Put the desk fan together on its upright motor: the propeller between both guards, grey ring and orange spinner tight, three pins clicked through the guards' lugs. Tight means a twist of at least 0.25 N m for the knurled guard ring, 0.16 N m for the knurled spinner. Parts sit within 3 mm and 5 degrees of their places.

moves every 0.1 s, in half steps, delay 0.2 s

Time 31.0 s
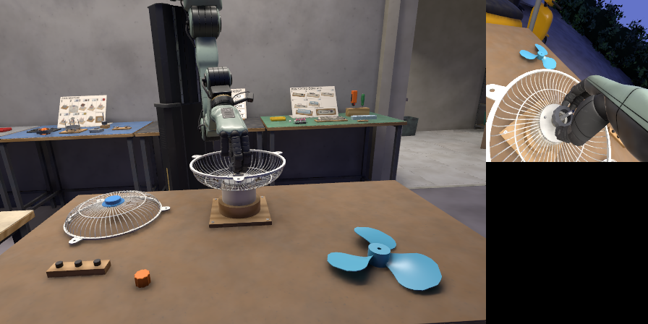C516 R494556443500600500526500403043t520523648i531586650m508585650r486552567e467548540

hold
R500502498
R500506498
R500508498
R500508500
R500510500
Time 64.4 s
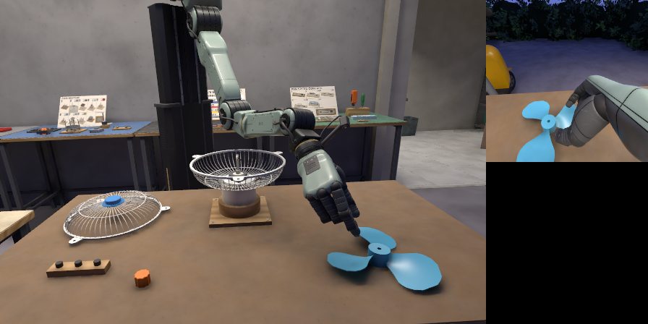C516 R556572386552583482466501406037t520518649i520595650m508552590r486548579e493529501

R500502500
hold
hold
hold
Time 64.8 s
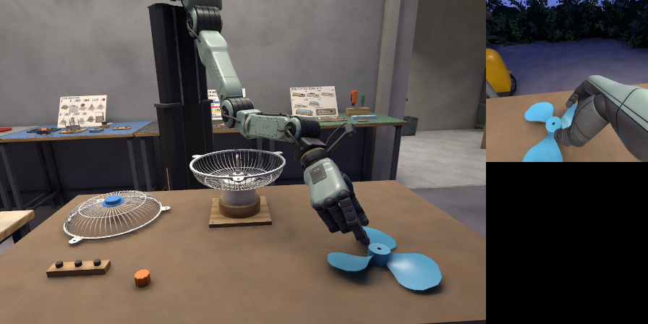C516 R560575383555581480464501407037t520518649i520595650m508552590r486548579e495528500

R504506499
R511516498
R519528497
R525534496
R525534494
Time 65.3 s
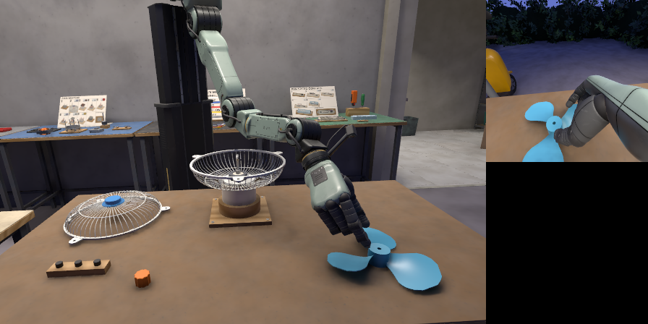C516 R561577383555581479464501407037t520518649i520595650m508552590r486548579e495527499

R521532496t500502500i500498500
R517522497t500505500i500495500
R511512498t500505500
R504506499t500504500i500495500
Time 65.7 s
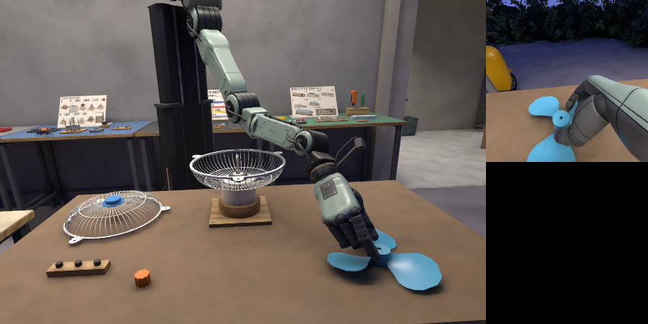C516 R566585381555581479464501407036t520518649i520594650m508552590r486548579e499522495

Rt500504500i500495500
Rt499504500i500495500
Rt499504500i500495500
Rt499504500i500495500
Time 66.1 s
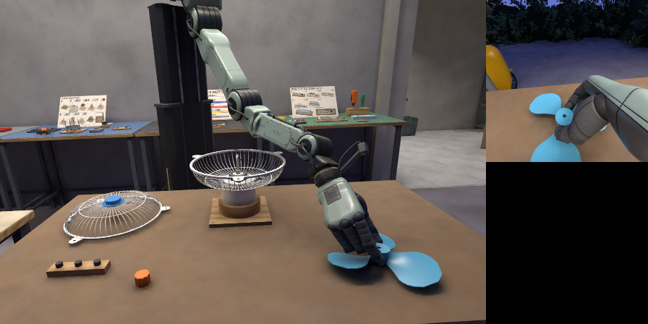C516 R568586381555581479464501407028t520523649i520588650m508552590r486548579e501521494

Rt499505500i500495500
Rt499505500i499500500
Rt499504499i501495499m500500499
Rt499512497i502486497m500500497r500500498
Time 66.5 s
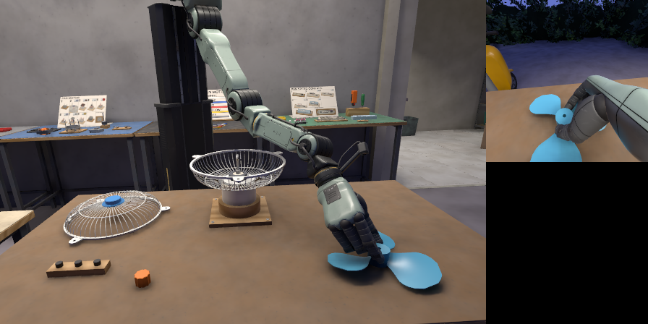C516 R568586381555581479464501407022t521527649i520584650m508552590r486548579e501521494

Rt500520495i503478494m500499496r500500496
R500498500t500516496i502484496m500500496
R500490500t499510498i501490498m500500496r500500497
R500480502m500500496r500500497
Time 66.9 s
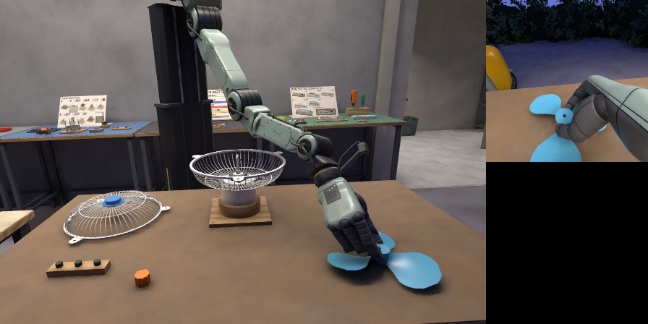C516 R567586381555581479464501407020t521528649i520582650m508552587r486548577e501521494

R490462508500504500500t500510498m500500496r500500497
R481444517500506500500t501511498i502489498m500500496r500501497
R473434524500508500500t501513497i502486497m500500496r500501497
R468432529500510500500t501516497i502484496m500500496r500501497
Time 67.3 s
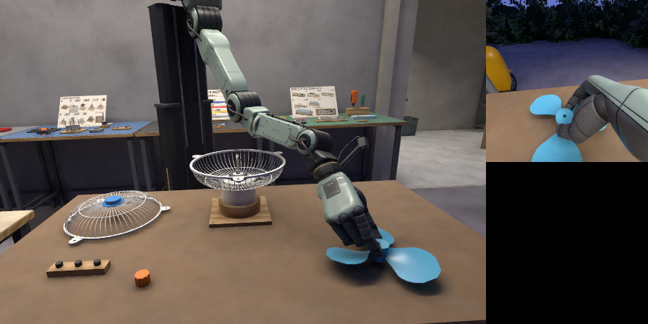C516 R567582382554581479463501407020t520528649i520582650m508552582r486548573e499523496

R464430532500510500500t502518496i503482495m500501497r500501497
R461424538500512500500t502521495i503480494r500501498
R456420539500512500500t502523494i503478493m500501499r500502498
R456418539502512500500
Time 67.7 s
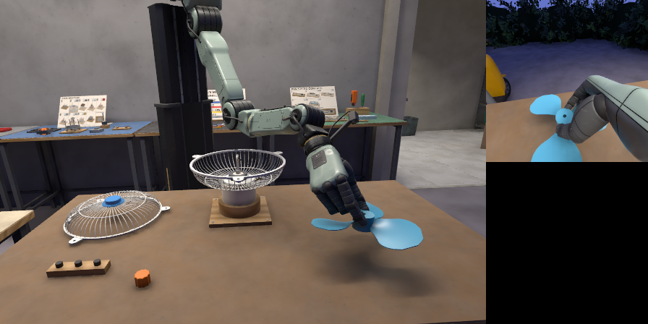C516 R559567388553581474456500410020t520528649i520582650m508553577r486550569e495531505

R454418540502514500500
R454418542502514500500
R449432548502516500500
R439452554502518500500
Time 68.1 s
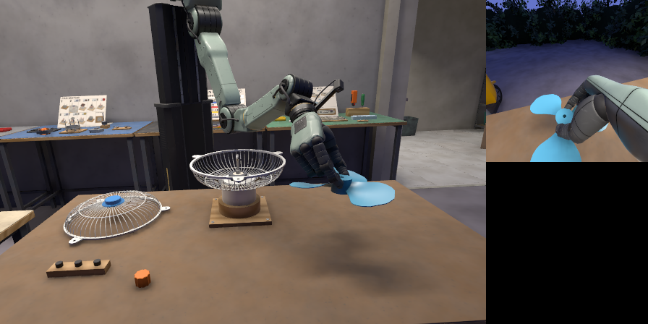C516 R549549397550581469447500415020t520528649i520581650m508554576r486552567e491535511

R430472563502520500500
R425482566502522500500
R425486568502524500500
R425486568502524500500
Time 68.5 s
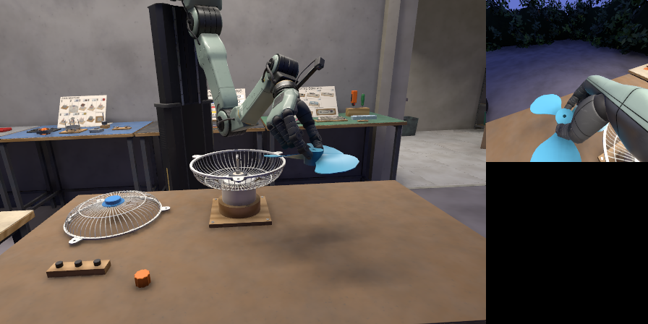C516 R536538408546581463436501423020t520528649i520581650m508554576r486552567e488539517

R425488566502524500500
R425492566502524500500
R425496568502524500500
R425502568502522500500
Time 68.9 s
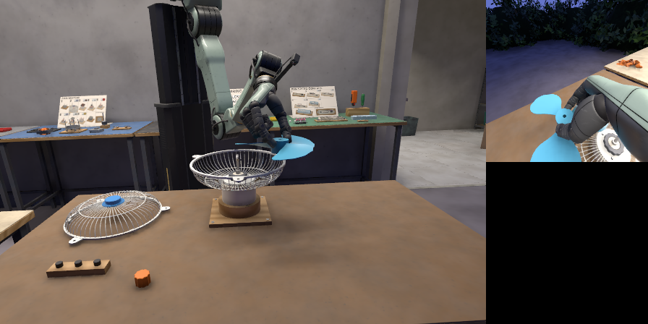C516 R518535423539581456423502436020t520528649i520581650m508554576r486552567e481544528

R425508564502522500500
R430516561502522502500
R444520549502518502500
R471520527502510500500
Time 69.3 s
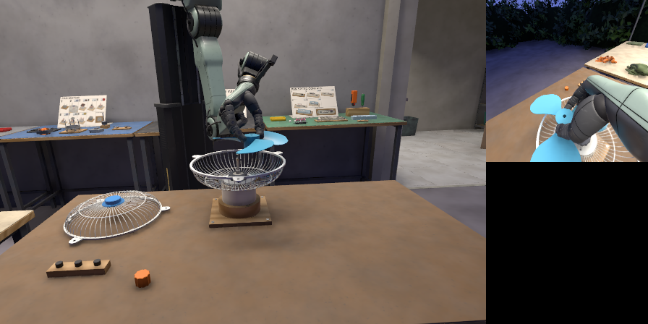C516 R501535438532581450413503450020t520528649i520581650m508554576r486552567e474547539

R491518506
hold
hold
hold
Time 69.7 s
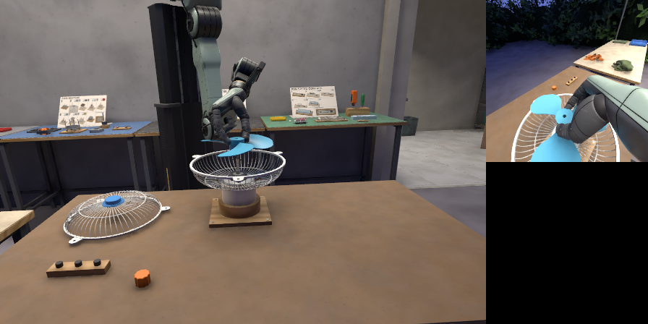C516 R494538444527581448410503457020t520528649i520581650m508554576r486552567e469549547

R500500502
hold
hold
hold
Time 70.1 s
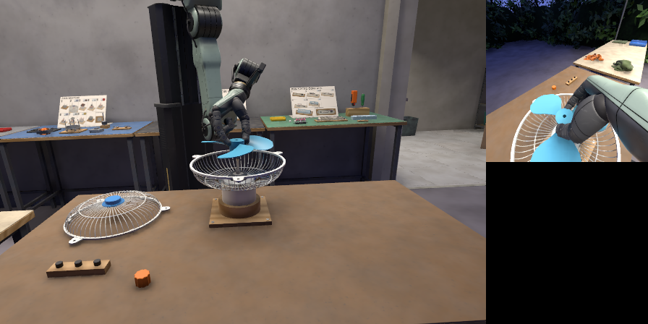C516 R494539444527581449410503458020t520528649i520581650m508554576r486552567e469549547

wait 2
R500502500500500498500t503523494i503479494
R500506500499500496500
R500508502
R500508502
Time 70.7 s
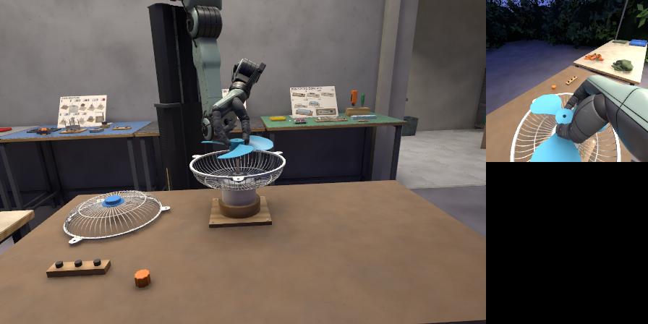C516 R494540444527581449410504458020t521528649i520581650m508554576r486552567e469549547

R500510500
R500512500
R500512500
R500516500
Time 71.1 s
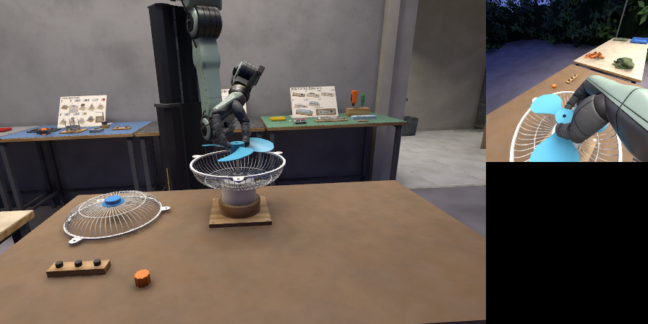C516 R494541444528581448410505458020t521528649i520581650m508554576r486552567e468549549

R500500498
R500498498
Rt498523493
hold
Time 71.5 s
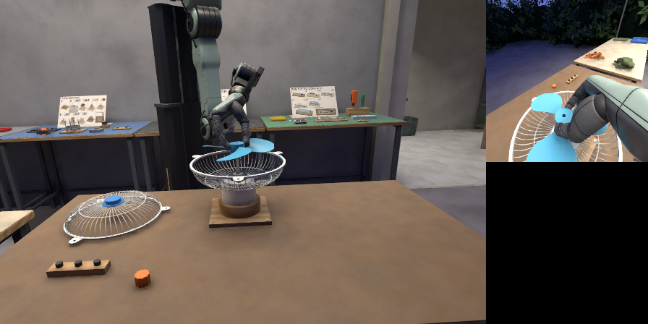C516 R493542445528580448410504457020t523528649i520581650m508554576r486552567e468549549

hold
hold
R500502500
R500504500
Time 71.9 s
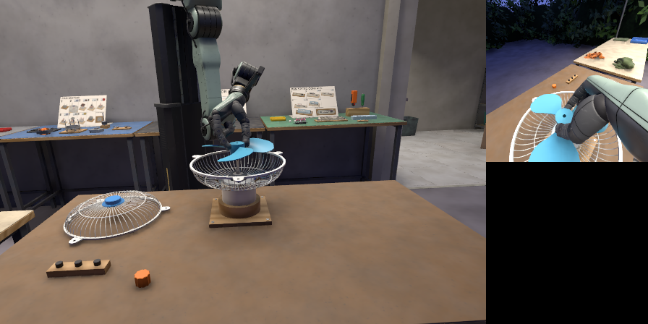C516 R494542444528581448410504458020t522528648i520581650m508554576r486552567e468549549

R502504500
R502502500
R500502502
R500506502
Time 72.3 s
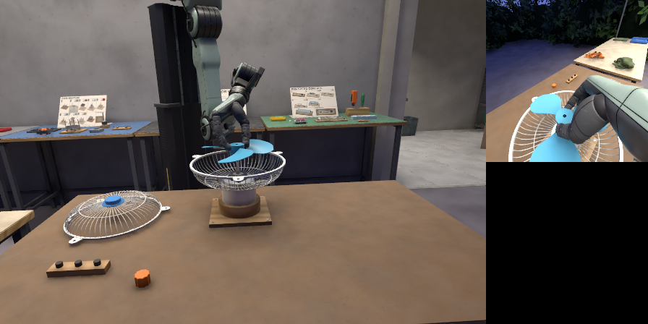C516 R494542444528581448410504458020t521529648i520581650m508554576r486552567e468549549

R500506500
R500506500
R500506500
R500506500
